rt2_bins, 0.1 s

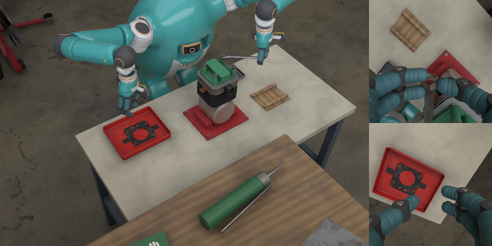R 392 -436 274, 0 -1 -100, 48 -88 1, 28, tips 0 -23 145, 12 22 147, -12 22 147. L 482 91 314, -2 12 -99, 63 -77 -11, 10, tips 0 15 129, 12 -11 131, -12 -13 131. Base. Camera 1367 -857 1374, -55 37 -75, 56 83 -1

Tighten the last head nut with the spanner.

0 128 128 128 128 128 128 199 128 128 128 128 128 128 128 128 128 132 123 128 129 128 117 255 128 128 128 128 128 128 128 128 128 128 128 128
